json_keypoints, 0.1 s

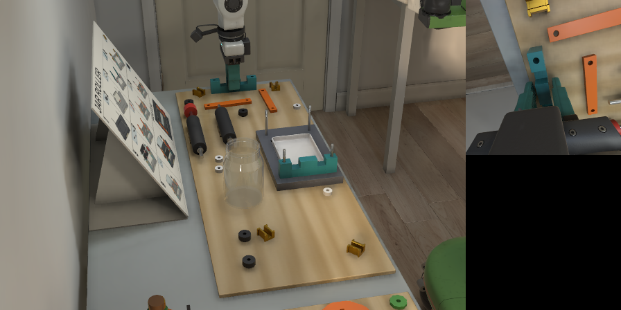R 773 -269 35, -1 0 -100, -7 100 0, 29. Base. Camera 884 1283 796, -6 -84 -54, -100 8 -3
{"arm": {"points": [773.2, -269.4, 154.5, 774.3, -293.6, 34.5, 770.9, -244.9, 34.6]}, "base": [0.0, 0.0, 0.000]}

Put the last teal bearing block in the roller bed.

{"arm": {"points": [772.3, -268.9, 154.2, 773.5, -283.0, 34.1, 771.5, -254.2, 34.2]}, "base": [0.2, 0.2, 0.000]}
